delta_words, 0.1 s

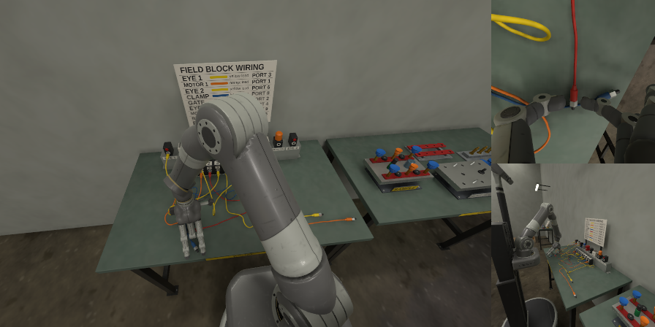R -226 791 354, -1 99 -15, 28 -14 -95, 24, tips 0 -25 158, 30 125 157, 0 22 160, -30 121 160. Base. Head -8 47. Camera 815, 0 73 68, 100 0 0

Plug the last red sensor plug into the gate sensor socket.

R right 1 down 14 tipaway 0t500499500i500500501m500500500r500504496
